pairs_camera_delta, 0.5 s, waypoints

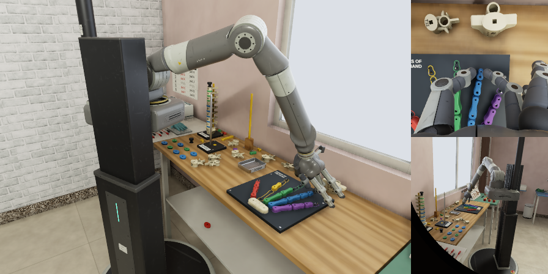R 437 205 1086, 32 79 53, 52 32 -79, 14, tips 0 -19 176, 30 114 166, 0 18 179, -30 115 165. Base. Camera 644, 0 -93 -37

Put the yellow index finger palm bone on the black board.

position x=-68 y=-91 z=+51 rotation rx=-0.8 ry=+0.3 rz=+1.6 grip=+6 thumb thumb_x=+0 thumb_y=-3 thumb_z=+0 index index_x=+0 index_y=+10 index_z=-9 middle middle_x=+0 middle_y=+3 middle_z=+0 ring ring_x=+0 ring_y=+9 ring_z=-7 | base forward=+0 left=+0 turn_left=+0.0
